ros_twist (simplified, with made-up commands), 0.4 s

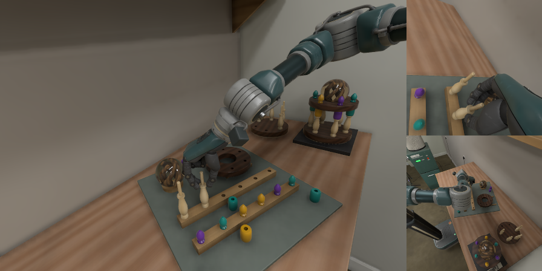R 553 11 104, 0 0 -100, 87 49 0, 14, tips 15 31 124, 23 60 125, 6 59 125, -10 40 66, -22 39 60. Base. Camera 300 300 421, 57 -70 -44, -80 -60 -9

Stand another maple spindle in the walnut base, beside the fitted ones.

twist: {linear: {x: 0.000, y: 0.000, z: 0.000}, angular: {x: 0.00, y: 0.00, z: 0.00}}
gripper: {position: 0.000}
thumb: {thumb_x: 0.002, thumb_y: 0.007, thumb_z: -0.001}
index: {index_x: 0.001, index_y: -0.002, index_z: -0.001}
middle: {middle_x: 0.000, middle_y: -0.003, middle_z: -0.002}
ring: {ring_x: 0.000, ring_y: 0.000, ring_z: 0.000}
little: {little_x: 0.000, little_y: 0.000, little_z: 0.000}
cmd_vel: {linear: {x: 0.000, y: 0.000}, angular: {z: 0.000}}
